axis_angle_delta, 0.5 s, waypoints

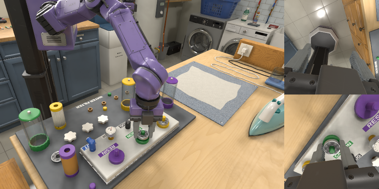R 375 -716 74, 0 0 -100, -99 13 0, 37. L 417 -75 247, 0 0 -100, 0 -100 0, 94. Base. Camera 244 -1114 509, 23 79 -56, 97 -22 8

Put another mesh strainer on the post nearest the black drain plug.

right position: 0.0 0.0 -0.8; rotation: 0.17 -0.47 0.86 0.6; gripper: 3.3
left position: 0.0 0.0 0.0
